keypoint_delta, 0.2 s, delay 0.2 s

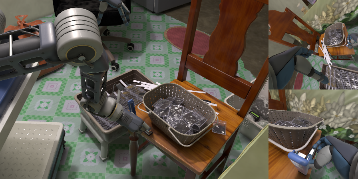R 47 729 625, 51 78 35, 67 -12 -73, 16, tips 15 19 90, 14 57 92, 5 37 57, -8 35 51. L -70 424 831, 0 100 0, -100 0 4, 81, tips 13 10 103, 18 -89 104, 3 -89 105, -11 -90 102. Camera 1195, 1 66 75, 100 -1 0

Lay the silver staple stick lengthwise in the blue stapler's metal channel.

R499496500498500503504499497t499497500i499501500m500500500r500500500 L500500500500500500500500500
